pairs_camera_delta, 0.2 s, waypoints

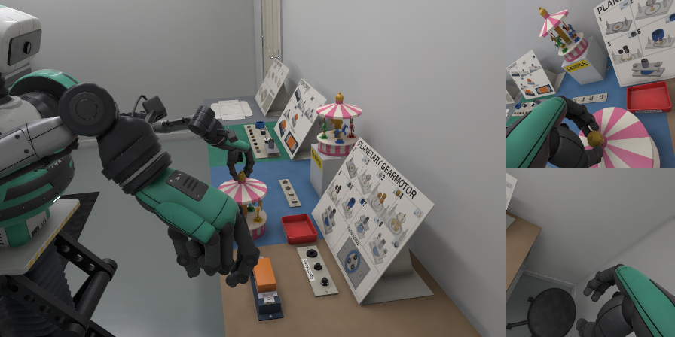R -47 119 462, 4 91 42, 98 5 -18, 34, tips 15 22 124, 24 72 126, 6 71 125, -10 40 66, -21 39 60. L -36 18 1171, 6 90 43, -74 33 -58, 21, tips 15 -28 124, 24 -65 125, 6 -64 125, -10 -40 66, -21 -39 59. Base. Camera 1512, -4 -90 -43

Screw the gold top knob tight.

R: position x=+0 y=-1 z=+0 rotation rx=+0.1 ry=-0.5 rz=-0.3 grip=+1 thumb thumb_x=-1 thumb_y=+0 thumb_z=+0 ring ring_x=+0 ring_y=+0 ring_z=+0 little little_x=+0 little_y=+0 little_z=+0 | L: position x=+0 y=+1 z=+1 rotation rx=+0.4 ry=+2.7 rz=+2.0 grip=-1 thumb thumb_x=+0 thumb_y=-1 thumb_z=+0 index index_x=+0 index_y=+0 index_z=+0 middle middle_x=+0 middle_y=+3 middle_z=+0 ring ring_x=+0 ring_y=+0 ring_z=+0 little little_x=+0 little_y=+0 little_z=+0 | base forward=+0 left=+0 turn_left=+0.0
